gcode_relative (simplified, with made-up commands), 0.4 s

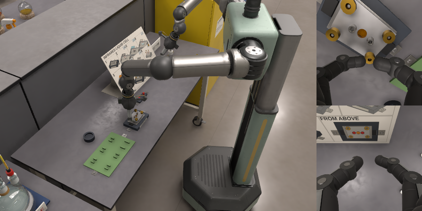R 452 -374 142, 42 -16 -89, -36 -93 0, 17, tips 0 -18 145, 23 103 129, 0 16 146, -23 102 130. L 598 114 53, 0 0 -100, -17 99 0, 9, tips 0 15 129, 23 -90 139, 0 -12 130, -23 -94 136. Base. Camera 368 1210 1146, 5 -74 -67, -100 -7 0

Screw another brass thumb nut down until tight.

T1 G91 G1 X0.0 Y0.0 Z0.0 A0.0 B0.0 C0.0 S17.0
T2 G91 G1 X-0.2 Y0.8 Z-1.0 A-0.1 B-0.3 C-49.0 S0.0
T2 M100 (index) 0.0 2.5 1.6
T2 M100 (ring) 0.0 5.5 3.4
